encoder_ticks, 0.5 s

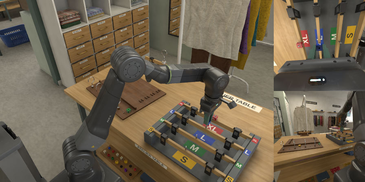R joints 28 41 61 0 78 -114, 546 -333 132, 0 0 -100, -100 6 0, 21. Torso joints 343. Base. Camera -177 -564 834, 59 54 -59, 65 -76 -5
2367,2512,2746,2047,2934,748,21,343,0,0,2048

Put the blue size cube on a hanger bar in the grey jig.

2366,2525,2769,2047,2898,748,0,343,0,0,2048
